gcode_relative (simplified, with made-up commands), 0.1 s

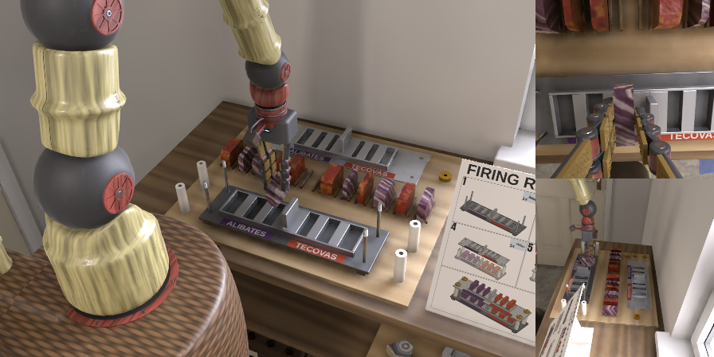R 499 -35 125, 1 0 -100, -3 -100 0, 21. Base. Camera -388 -516 956, 67 38 -63, 44 -90 -8

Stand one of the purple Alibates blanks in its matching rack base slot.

G91 G1 X-6.8 Y1.0 Z-5.7 A0.0 B0.0 C0.0 S0.4
